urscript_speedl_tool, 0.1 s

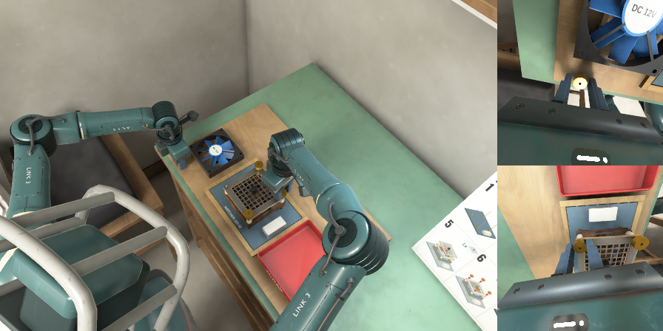R 59 945 526, -1 100 0, -72 0 -69, 24. L -235 1026 678, 0 100 0, 57 0 -82, 31. Base. Camera 1854, -2 84 54, 100 3 0

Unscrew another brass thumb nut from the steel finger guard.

speedl(in_tool([-0.001, 0.000, 0.003, 0.00, 0.00, 0.00]), a=5) # right
rq_move(223) # right
speedl(in_tool([0.000, 0.000, 0.000, 0.00, 0.00, 0.00]), a=5) # left
rq_move(184) # left
set_base([0.000, 0.000, 0.00])
